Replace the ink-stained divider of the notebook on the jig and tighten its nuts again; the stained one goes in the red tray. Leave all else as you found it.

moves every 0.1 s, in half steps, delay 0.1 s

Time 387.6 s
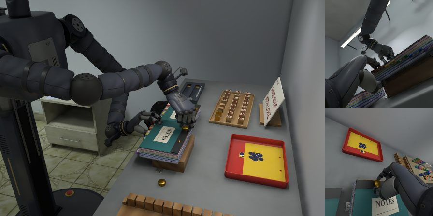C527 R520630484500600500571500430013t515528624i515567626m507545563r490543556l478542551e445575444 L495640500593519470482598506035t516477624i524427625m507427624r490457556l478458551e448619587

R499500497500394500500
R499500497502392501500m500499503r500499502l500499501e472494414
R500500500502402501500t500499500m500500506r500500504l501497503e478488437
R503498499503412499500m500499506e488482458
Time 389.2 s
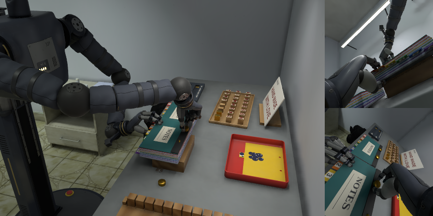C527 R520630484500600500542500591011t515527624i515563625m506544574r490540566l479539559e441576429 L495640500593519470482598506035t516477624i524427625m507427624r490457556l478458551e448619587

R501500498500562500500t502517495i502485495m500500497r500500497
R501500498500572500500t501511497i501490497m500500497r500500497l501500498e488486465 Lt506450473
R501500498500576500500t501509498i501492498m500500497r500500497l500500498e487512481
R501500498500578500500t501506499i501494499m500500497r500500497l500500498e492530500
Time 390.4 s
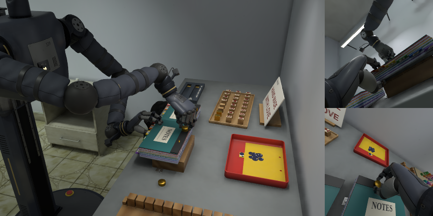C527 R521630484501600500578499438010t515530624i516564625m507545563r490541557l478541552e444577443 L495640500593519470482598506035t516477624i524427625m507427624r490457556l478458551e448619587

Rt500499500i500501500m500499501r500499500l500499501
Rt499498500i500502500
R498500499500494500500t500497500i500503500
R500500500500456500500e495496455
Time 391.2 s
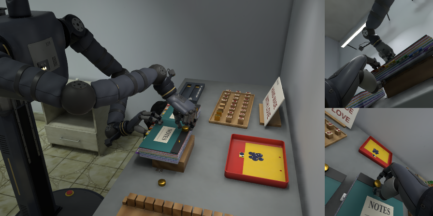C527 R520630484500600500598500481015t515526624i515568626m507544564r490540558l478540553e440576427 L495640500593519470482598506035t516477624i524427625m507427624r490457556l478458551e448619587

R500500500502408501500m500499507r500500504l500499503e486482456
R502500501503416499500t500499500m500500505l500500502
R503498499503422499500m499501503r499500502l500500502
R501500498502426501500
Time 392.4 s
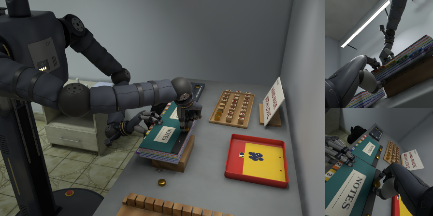C527 R520629484500600501541500591012t515527624i515564626m506543574r490541566l479539560e441577430 L495640500593519470482598506035t516477624i524427625m507427624r490457556l478458551e448619587

R501500498500548500500t501516495i502485494m500500497l501500497e486492456
R501500498500562500500t502517495m500500497r500500497
R501500498500570500500i502485495m500500497r500500497l501501497
R500500500500574500500m500500497e492490479
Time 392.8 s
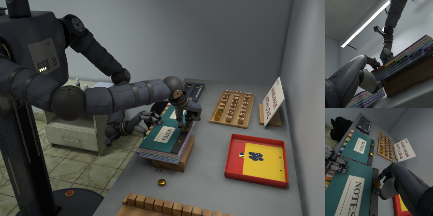C527 R520630484500600500566500575009t514529624i515563625m506544571r490541563l479539557e439575423 L495640500593519470482598506035t516477624i524427625m507427624r490457556l478458551e448619587

R500498500500576500500m500500497r500500497l500500498
R500500500502576501500t503515496m500500497l500500498
R500500500500584500500
R500500500500594500500i503484495m500500497r500501497l500501498
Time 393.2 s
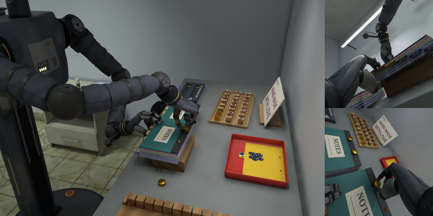C527 R520630484500600500596500529009t514529624i515563625m506544567r490540560l479540554e438574421 L495640500593519470482598506035t516477624i524427625m507427624r490457556l478458551e448619587

R500500500500600500500e523500562
R500500500500598500500
R500498500498588499500t502514496m500501498r500501498l500501499
R497500501500576500500
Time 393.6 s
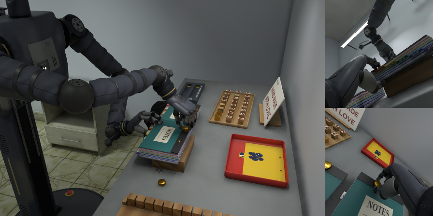C527 R520630484501600501592500460009t515530624i516564625m506544564r490541557l479541552e442574433 L495640500593519470482598506035t516477624i524427625m507427624r490457556l478458551e448619587

R497500501499552502500
R497500501499524502500
hold
hold
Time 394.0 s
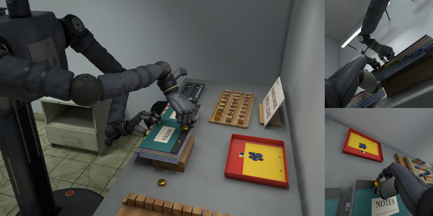C527 R520630484501600500570499428009t514530624i516564625m506545563r490542556l478542551e444575444 L495640500593519470482598506035t516477624i524427625m507427624r490457556l478458551e448619587

hold
hold
Rt503509498i501489497r500501500
R498500499499502502500t500502499i500497499r500501500
R498500499499500502500t500499500i500501500r500499500
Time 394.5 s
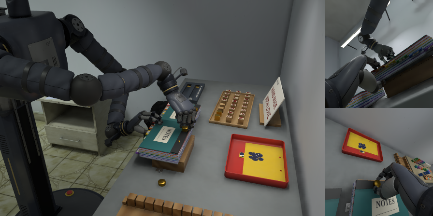C527 R520630483501600500569499428010t515529624i516564625m506545563r490543556l478542551e445575445 L495640500593519470482598506035t516477624i524427625m507427624r490457556l478458551e448619587

R499500502502490501500t499498500i500502500r500499500
R500500500502452501500t500498500e493494448
R499500497500412500500
R499500497500394500500e476492402 Li496526491
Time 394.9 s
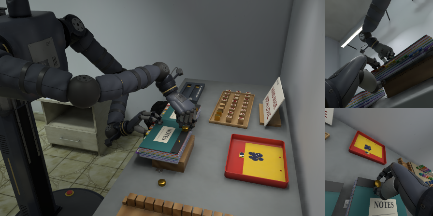C527 R520630484500600500589500455013t514527624i516567625m506545563r490542556l478542551e443575435 L495640500593519470482598506035t516477624i524427625m507427624r490457556l478458551e448619587

R499500497502392501500
R500500500502402501500e481486440
R500500500500412500500 Li498526492
R503498499500418500500
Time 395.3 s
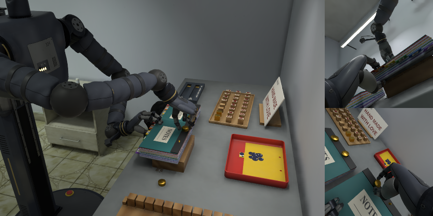C527 R520630484500600500597500526014t514527624i516567625m506545563r490542556l478542551e439572422 L495640500593519470482598506035t516477624i522427625m507427624r490457556l478458551e448619587

R503498499503422499500
R503500499503426499500
R501500498500426500500m500500501r500500501l500500501
R500500500500424500500i500501500
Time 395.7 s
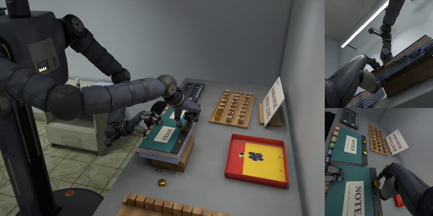C527 R520630484500600500573500568014t514527624i516567625m506545563r490542556l478542551e438574421 L495640500593519470482598506035t516477624i522427625m507427624r490457556l478458551e448619587

R500500500500430500500t500503501i499496500m500499511r500499510l501497508
R499502502500456500500 Lt506450473
Rt501500501i500495500
Rt501504499i500497499r499500502
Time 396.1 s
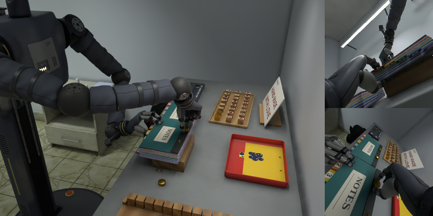C527 R520630484499600500540500591012t514527625i515564626m507543573r491540565l479539559e441576430 L495640500593519470482598506035t516477624i522427625m507427624r490457556l478458551e448619587

R501500498500508500500t501511497i501491497m500500498r499500498l500501498
R501500498500526500500t501517495i502485495m500500497r500500497l501500497e492494472
R501500498500546500500t501517495m500500497r500500497l501500497
R501500498500562500500t501512497i502489497m500500497r500500497l501500497
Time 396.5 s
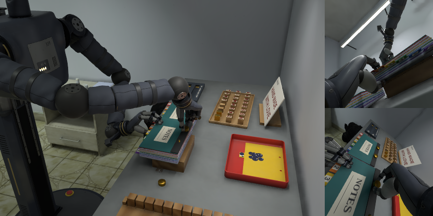C527 R520630484499600500556500583009t515529624i515563625m507544571r490540563l479539557e440575425 L495640500593519470482598506035t515477624i522427625m507427624r489457556l478458551e448619587

R501502498500572500500t501507498i501493498m500500497r500500497e488488465
R501500498500576500500m500500497l500500498e491502481
R500500500500580500500m500500497r500500497l500500498
R500500500501582498500t501507499m500500497
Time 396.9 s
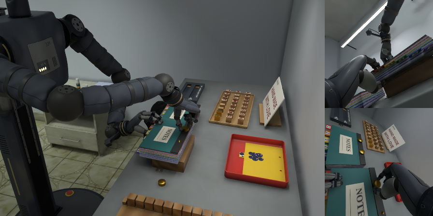C527 R520630484499600500591500541010t514529624i515564625m507544568r490540560l479539554e438575421 L495640500593519470482598506035t515477624i522427625m507427624r490457556l478458551e448619587

R500500500500588500500t501507499i501491498m500500497r500501497l500501498
R503500499500598500500t502510498i502488497m500500497 Li499526492
R503500499500600500500t502512497i502486496
R500500500500598500500t502513496i502485495m500501498r500501499l500501499
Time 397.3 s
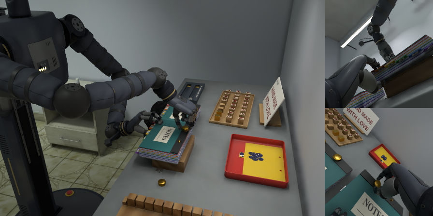C527 R520630484500600501596500474009t514529624i516564625m507544564r490541558l479540552e441576430 L495640500593519470482598506035t515477624i524427625m507427624r489457556l478458551e448619587

R498500499500586500500t502515495i502484494e523498581
R498500499500572500500t502514496i502485495
R498500499500546500500t501505499i501494499
R497500501499520502500t500499500i500501500m500499501r500499500l500499501
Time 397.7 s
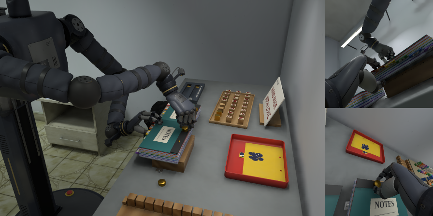C527 R521630484501600501571499429010t515530624i516564625m507545563r490542557l478541552e444576444 L495640500593519470482598506035t516477624i524427625m507427624r489457556l478458551e448619587

R498500499499504502500t500497500i500502500
R498500499499494502500t500496500i500502500
R500500500500460500500i500502500
R500500500500418500500
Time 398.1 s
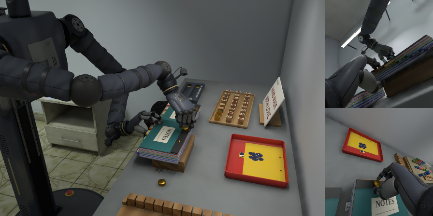C527 R520629484501600500577499436015t515526624i516568626m507544564r490541557l478540552e444576441 L495640500593519470482598506035t516477624i524427625m507427624r489457556l478458551e448619587

R499502497502396501500r500500501e478494403
R499502497502390501500m500499505r500500502l501499502
R501500498502398501500m500500506r500501504
R502498501502408501500m500499507r500500504l501500505e485488455
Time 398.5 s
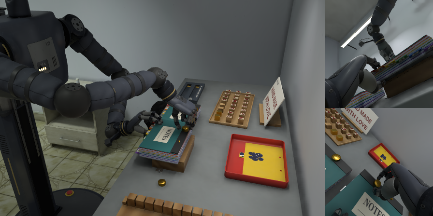C527 R520630484500600500600500499015t515526624i516568626m507543566r491541559l479539553e440575427 L495640500593519470482598506035t516477624i524427625m507427624r489457556l478458551e448619587

R502498501503414499500i499500500m499500506l500500504
R503498499503420499500m500499503r499500502
R501500498503426499500m500500502r499500502l500500502
R503498499501426498500m500501502l500500502
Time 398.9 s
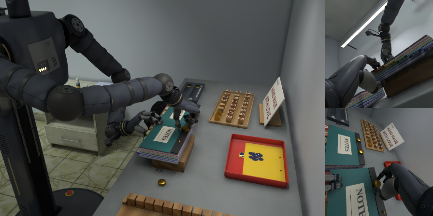C527 R520630484499600500582500557015t515526624i515569626m506543573r490541563l479539558e438574421 L495640500593519470482598506035t516477624i524427625m507427624r489457556l478458551e448619587

R503500499500424500500r500500502
R500502500500428500500t500503501i500494500r500499502
R499500502500454500500t500504501
R500500500500482500500t500504500i500494499
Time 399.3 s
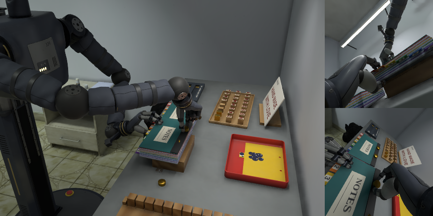C527 R520630484499600500543500590013t515526625i515566626m506544574r490540565l478539559e440577428 L495640500593519470482598506035t516477624i524427625m507427624r489457556l478458551e448619587

Rt501503499i501497499
R501500498500506500500t501509497i502491497m500500498r500501499l501500499
R501500498500526500500t501515495i502485495m500500497r500500497l501500497e492494472
R500500500500546500500t501517495i502483494
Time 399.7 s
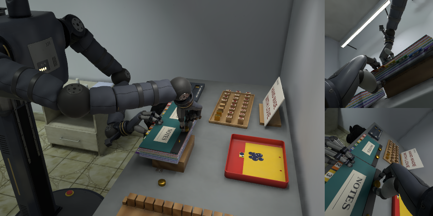C527 R520630484499600500544500590010t515528624i516563625m506544574r490540565l479539559e441577430 L495640500593519470482598506035t516477624i524427625m507427624r489457556l478458551e448619587

R501498498501560498500m500500497r500500497
R501498498501568498500m500500497r500500497l501501497
R500500500500572500500m500500497
R500500500500574500500m500500497r500500497e499490491
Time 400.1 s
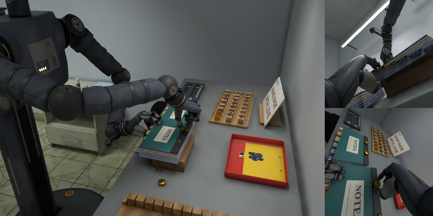C527 R520630484500600500579500562009t514529624i515563625m507544570r490540561l479540555e438575422 L495640500593519470482598506035t516477624i524427625m507427624r489457556l478458551e448619587

R500498500500574500500t504516496m500500497r500501497l500500498
R500498500502582501500
R500500500500594500500m500500497r500501498l500500498
R500500500500600500500e521502559 Lt507450473
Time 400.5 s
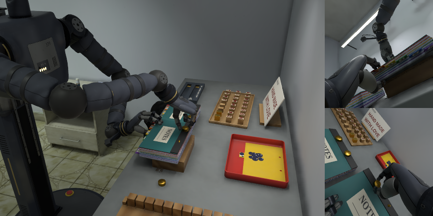C527 R520630484500600501600500499009t515529624i515563625m507544566r490541558l479540553e440574425 L495640500593519470482598506035t516477624i524427625m507427624r489457556l478458551e448619587

R500500500500598500500
R500498500500590500500m500501498r500501499l500501499
R497498501499580502500e519500581
R497500501499558502500
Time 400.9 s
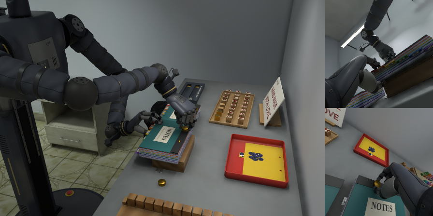C527 R521630483501600501578500438010t515529624i515563625m507545564r490542557l478541552e444574440 L495640500593519470482598506035t516477624i524427625m507427624r489457556l478458551e448619587

R497498501497528501500t502516495m500500499r499501499l500501499
hold
R497500501500502500500
hold
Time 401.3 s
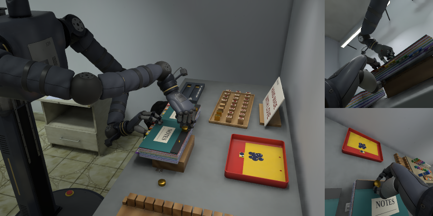C527 R520630483501600500570499428010t515530624i515564625m507545563r490542556l478542551e445574444 L495640500593519470482598506035t516477624i524427625m507427624r489457556l478458551e448619587

R497498501
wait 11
Rt501507498i501491498
R498498499501502503500t499500500i500499500
R498498499501500503500t500498500i500501500
R500500500500490500500t500497500i500502500
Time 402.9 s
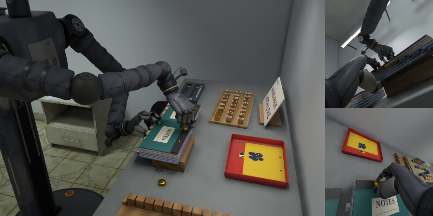C527 R520630484500600500569500428011t514529624i515565626m507545563r489542556l478542551e445574445 L495640500593519470482598506035t516477624i524427625m507427624r489457556l478458551e448619587

R500500500500452500500i500502500
R501500498500412500500t500498500i500501499e482496411
R499500496500394500500
R499500497502392501500m500499503r500499502l500499501e476492417
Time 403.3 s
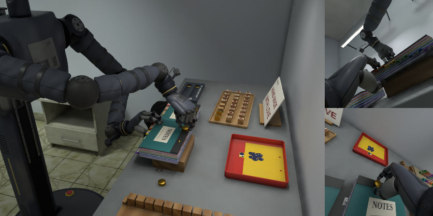C527 R520629484500600500593500464014t515527624i515568625m507545563r489542556l478542551e442574430 L495640500593519470482598506035t516477624i524427625m507427624r489457556l478458551e448619587

R500500500502402501500t500499500m500499507r501497503l501497503e478488437
R500500500500412500500m500498507r500498506l501498505e484484457
R501500498503418499500m500500506
R503500497503424499500m499500505r500500503
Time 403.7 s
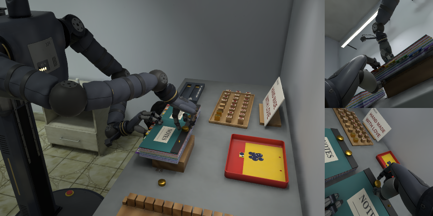C527 R520630484500600500597501526015t514526624i515568625m507543568r490540559l478539554e439572422 L495640500593519470482598506035t516477624i524427625m507427624r489457556l478458551e448619587

R503500497502426501500m499501503r500500502l500500502
R502500501500426500500m500500502r500500502
R500502500500424500500m500500502r500500502l500500502
R500502500500430500500t501504500i500497500r500500503l501500503
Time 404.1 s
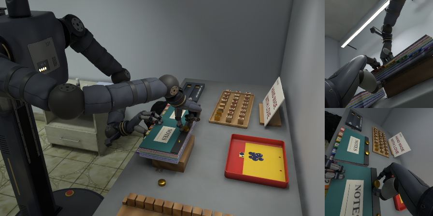C527 R520629484500600500568500573015t514526624i515568625m506543573r490540563l478539557e439574423 L495640500593519470482598506035t516477624i524427625m507427624r489457556l478458551e448619587

R500500500500456500500
Rt500501500
Rt500499500i500497500
R500500500501508498500t500498500i500497500
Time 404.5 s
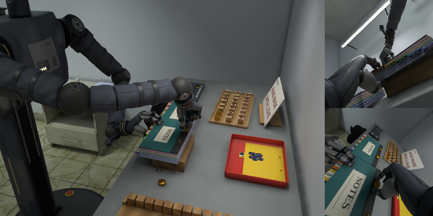C527 R520630484499600500540500592013t515527624i515566625m506543574r490540566l479539560e441576430 L495640500593519470482598506035t516477624i524427625m507427624r489457556l478458551e448619587

R500500500500528500500i500497500
R501502498500546500500t500502500i500501500e488488458
R501500498500560500500t501509498i501494498m500500499r500500499l500500499
R499500497500568500500t502515496i502488496m500500497r500500497l500500497e488486465
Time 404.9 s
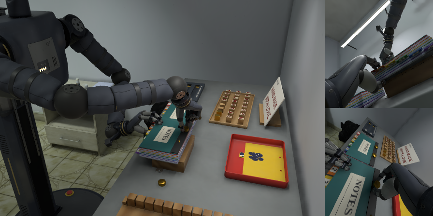C527 R520630484500600500557500582013t515525624i515564625m506543574r490540566l479539560e440575425 L495640500593519470482598506035t516477624i524427625m507427624r489457556l478458551e448619587

R500500500500572500500l501500497e488504479
R500500500502576501500t502513497i502487496m500500497r500500497
R500498500502578501500t502513497i502485496m500500497r500500497l501501497
R500500500500586500500t503514496i502485495m500500497
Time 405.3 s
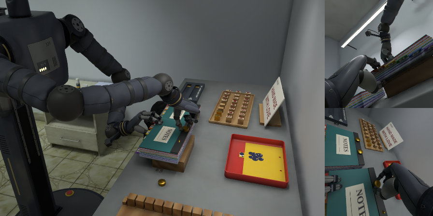C527 R520630484500600500590500543009t514529623i516564625m506543571r490540563l479539557e438574421 L495640500593519470482598506035t516477624i524427625m507427624r489457556l478458551e448619587

R500500500500596500500m500500497r500500497
R500500500500600500500m500500497r500501497l500500498
R500500500498598499500
R500500500497590501500m500500497r500501497l500500498
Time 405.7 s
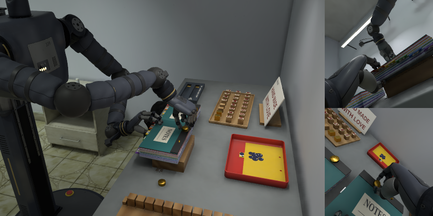C527 R520630484501600501597500477009t514530624i516564625m506543568r490540560l479540554e441575429 L495640500593519470482598506035t516477624i524427625m507427624r489457556l478458551e448619587

R499500502499578502500
R497500501499552502500
R497500501499524502500m500501498r500501499l500501499
Re503490509
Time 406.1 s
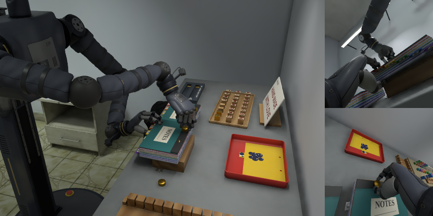C527 R521630484501600500572500430009t514530624i516564625m506543565r490541557l479540552e444576444 L495640500593519470482598506035t516477624i524427625m507427624r489457556l478458551e448619587

hold
Rm500501499r499501499l500501499
hold
R498498499
Rt502511497i501487496r500501500
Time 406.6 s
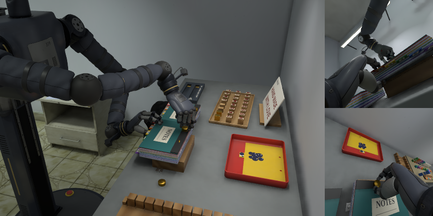C527 R520630484501600500569500428010t515530624i516564625m506545563r490542556l478542551e445575445 L495640500593519470482598506035t516477624i524427625m507427624r489457556l478458551e448619587

Rt501504499i501495499r501500500
Rt500499500i500501500
Rt500498500i501502500r500499500
R500500500500494500500
